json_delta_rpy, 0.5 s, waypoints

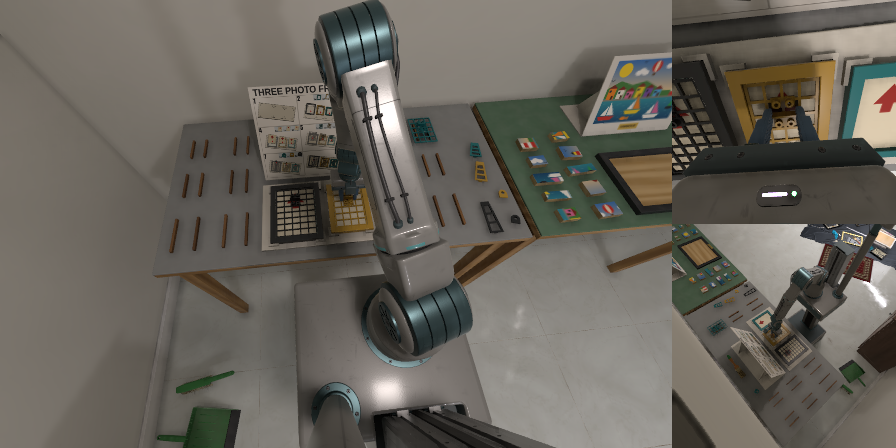R 492 51 29, 1 0 -100, -1 -100 0, 33. Base. Head -6 62. Camera -13 144 797, 47 -5 -88, -10 -99 0

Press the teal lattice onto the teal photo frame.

{"arm": {"position": {"x": 0.1, "y": -0.7, "z": 9.7}, "rotation": {"roll": -0.1, "pitch": 0.1, "yaw": 0.0}, "grip": 0.44}, "base": {"forward": -0.2, "left": 0.0, "turn_left": 0.0}}
